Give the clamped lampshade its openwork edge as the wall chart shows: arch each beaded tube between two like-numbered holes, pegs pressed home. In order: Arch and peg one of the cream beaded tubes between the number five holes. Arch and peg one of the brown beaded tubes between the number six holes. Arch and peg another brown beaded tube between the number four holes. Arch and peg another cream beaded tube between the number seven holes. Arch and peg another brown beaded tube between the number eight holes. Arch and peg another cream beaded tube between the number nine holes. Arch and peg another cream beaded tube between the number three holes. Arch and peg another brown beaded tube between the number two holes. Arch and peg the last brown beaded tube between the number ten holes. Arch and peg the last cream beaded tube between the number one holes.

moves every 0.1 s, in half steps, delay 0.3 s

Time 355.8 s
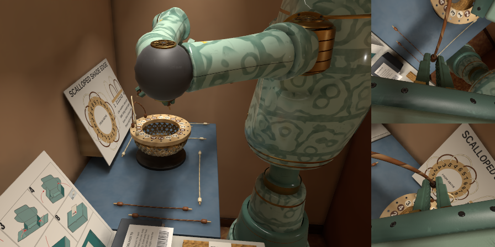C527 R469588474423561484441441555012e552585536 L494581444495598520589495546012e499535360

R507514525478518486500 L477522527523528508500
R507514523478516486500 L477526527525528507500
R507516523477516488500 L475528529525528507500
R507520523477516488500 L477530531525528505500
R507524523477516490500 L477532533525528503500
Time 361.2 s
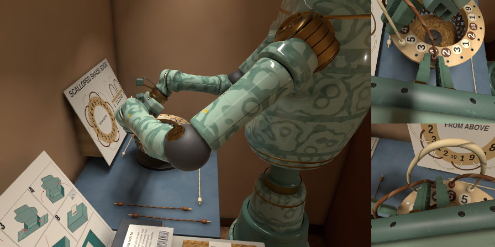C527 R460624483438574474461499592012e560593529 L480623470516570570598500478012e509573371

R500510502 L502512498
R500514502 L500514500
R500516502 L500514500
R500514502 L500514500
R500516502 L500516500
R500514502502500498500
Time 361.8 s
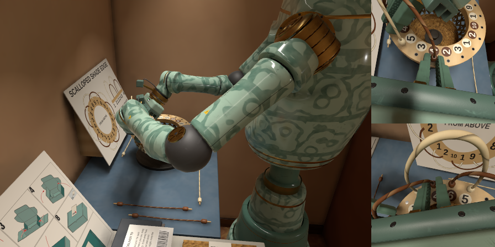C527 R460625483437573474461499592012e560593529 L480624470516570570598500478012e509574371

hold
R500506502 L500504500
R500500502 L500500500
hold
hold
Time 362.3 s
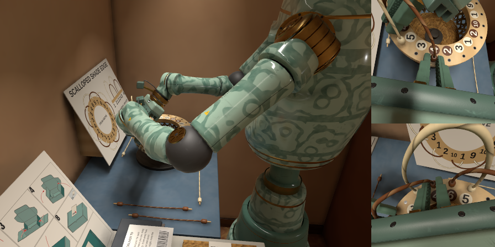C527 R460626483437573474461499592012e560593529 L480626470516570570598500478012e509575371

R500500502500500500510 L500500500500500500510
R500500502500500500508 L500500500500500500508
L500498500
hold
R502496500 L502496498
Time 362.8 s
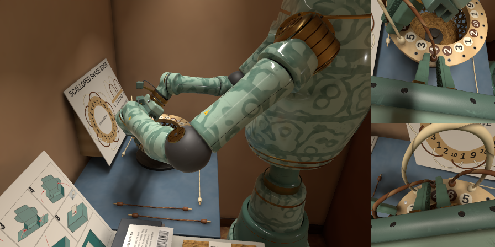C527 R460626483438574474461499592021e560593529 L480626470516570570597500478021e509574371

R513484505 L498486486
R523472510500500500504 L495474474500500500504
R529466511 L495466468
R527466511 L495468470
R517480506 L496480482
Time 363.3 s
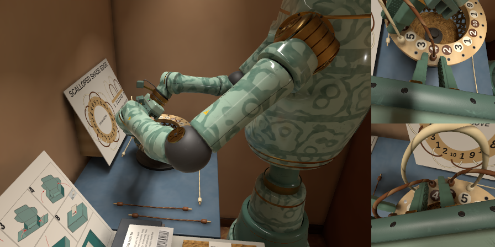C527 R461624484438574474461499592020e562594531 L479624468516570570598500478020e509573368

R506494503
hold
L500500500
hold
hold
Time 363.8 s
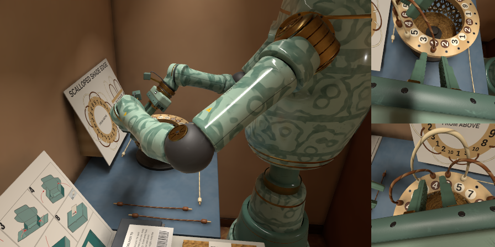C527 R466619485438574474461499592024e564595533 L478619463516570570598500478024e509570365

Re501504492
Re511514469
R500500502502502500500e517520450
R502502502e518520442
R502502502e515514452
Re507506475
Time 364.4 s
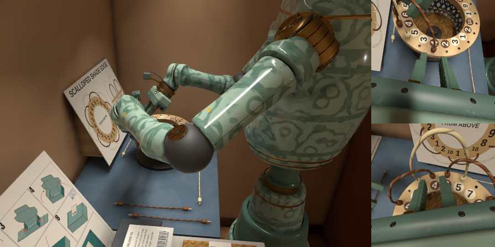C527 R466619485438574474460499592024e566597527 L478619463516570570597500478024e509570365

hold
hold
hold
R503488510506494501500 L506486495494494503500
R504476520514486500500 L511472489489488505500
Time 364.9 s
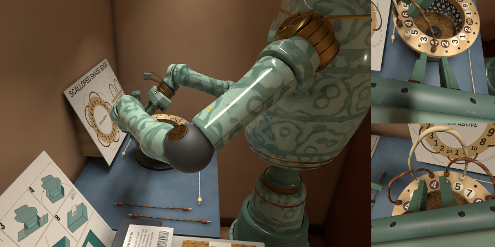C527 R466619485438574474461499592024e568599521 L478619463516570570597500478024e509570365

R505464530520480502500 L516458484481482508500
R504458538524476501500 L518450482475480509500
R504454540526474501500 L520444480473478509500
R504458540526474501500 L522446478475476511500
R506470540528472501500 L521444476475476511500
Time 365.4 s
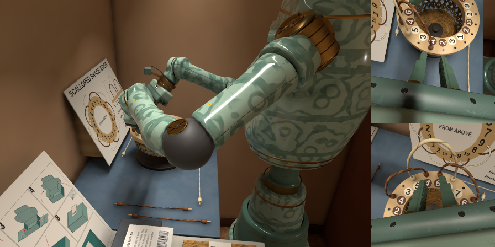C527 R467612491440576477449486585024e565597527 L481611460504579561599503489024e508563360

R506482540528472501500 L520444476473476511500
R505490542528474501500 L520444478473476509500
R505494542526474501500 L522442478473478509500
R506494540526474501500 L523442475471478509500
R506494540528474501500 L526442477471476509500
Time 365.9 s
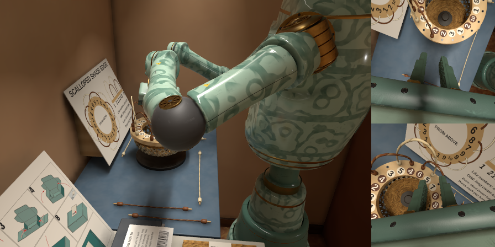C527 R468605503444581482430466563024e561591537 L487596453483591539599514510024e503552360

R507496542528474501500 L524442477473476509500
R505498542526472501500 L523442475473476509500
R505502542526472501500 L523440473471476509500
R504506540528474503500 L525438475471476509500
R505510542528474503500 L525438475471476509500
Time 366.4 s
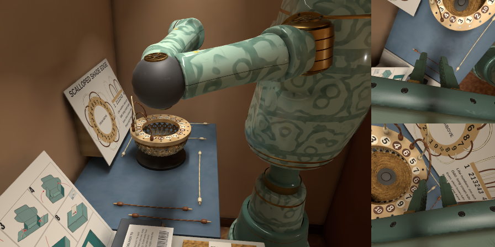C527 R469605514447584489419452533024e561587547 L493581446469594511592527526024e494534370

R507512542528474501500 L525440473471476509500
R506512540526474501500e513494523 L522448478477480507500
R504512540526474501500e514494521 L516460484483486506500
R505512542528472501500 L509478491488492503500
R505510542528474503500
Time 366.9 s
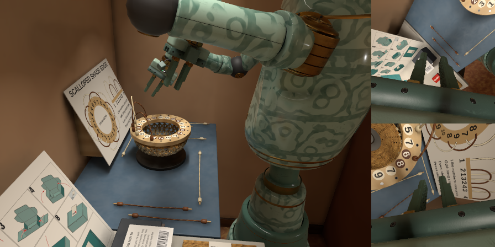C527 R470607525447585498415447499024e564584555 L499566440460590482582544536024e494506383

R504512540526474503500
R502512540526474501500
R503516542528474501500
R505520542528474503500
R504524540528472503500
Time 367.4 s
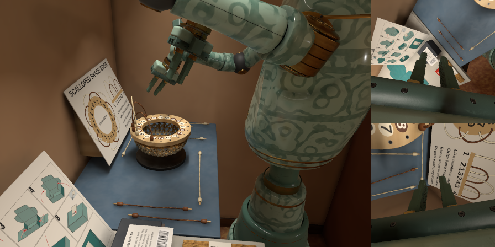C527 R471611537445583505421450465024e568581561 L500563439460588476580547537024e495501386

R504526540528472501500
R504528540528474501500
R504528540526474503500
R504530540526474503500
R505532542526474501500
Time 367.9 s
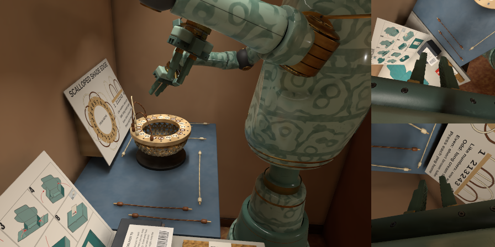C527 R472618548442580512435463434024e573579567 L500563439460588476580547537024e495501386

R502542538526474501500
R502552540528474503500
R504564540528472503500
R504570538526474501500
R500576536524476501500
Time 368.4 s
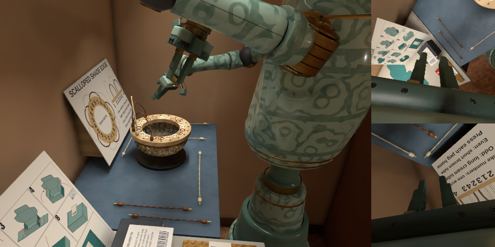C527 R472629559437575517455481413024e577577571 L500563439460588476580547537024e495501386

R497578530520480502500
R494570521514486500500
R493556509506494501500
R494532503
R498510500500500500500
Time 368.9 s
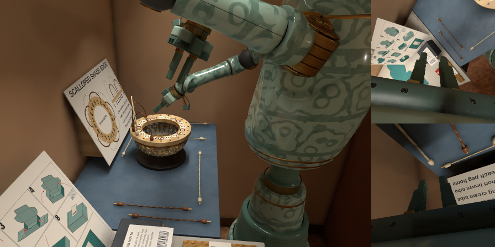C527 R472649568432571518474499404024e576580568 L500563439460588476580547537024e495501386

hold
hold
R492506499
R484512500
R476518503500498500500
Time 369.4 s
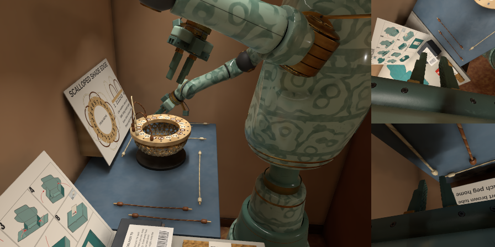C527 R471653569432571518475500403024e574581566 L500563439460588476580547537024e495501386

R474522503
R476522503500498500500
R482522502
R490516501
R498512498
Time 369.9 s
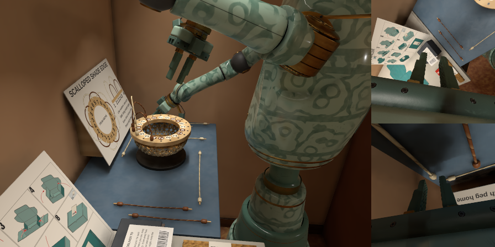C527 R465657570431571517476500403024e566581560 L500563439460588476580547537024e495501386

R502506500
hold
hold
hold
hold
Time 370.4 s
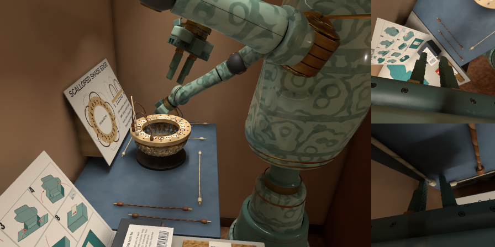C527 R464660570431570517476501403024e563582557 L500563439460588476580547537024e495501386

R502502500498500500476
hold
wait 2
R502500498500500498500
R502492498500500496500
R502480498499500494500
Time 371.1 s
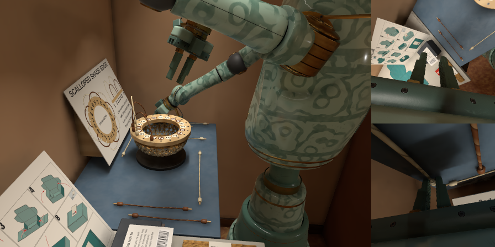C527 R464660570431570517476500403012e563581557 L500563439460588476580547537024e495501386

R502466498497500490500e507482525
R504456500496500484500e503474530
R506446497494500479500
R508438497493498475500
R508434497493498469500
